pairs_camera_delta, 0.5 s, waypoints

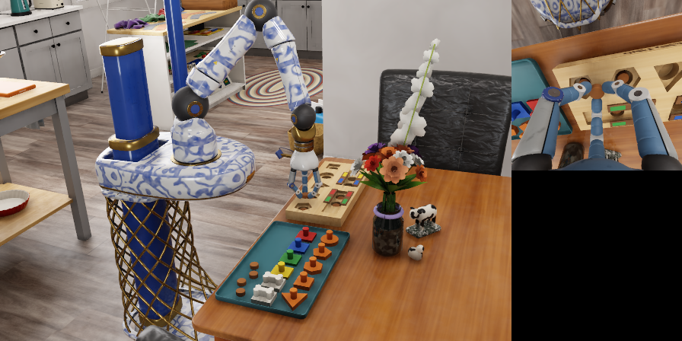R 154 70 1801, 5 91 41, 90 -22 38, 20, tips 0 -17 146, 15 9 146, -16 9 146. Base. Camera 1604, -6 -91 -41

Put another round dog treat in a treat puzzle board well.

position x=+52 y=-39 z=+102 rotation rx=+0.3 ry=-6.8 rz=-3.2 grip=-15 thumb thumb_x=+0 thumb_y=+2 thumb_z=-1 index index_x=-3 index_y=-1 index_z=-1 middle middle_x=+2 middle_y=-1 middle_z=-1 | base forward=+0 left=+0 turn_left=+0.0
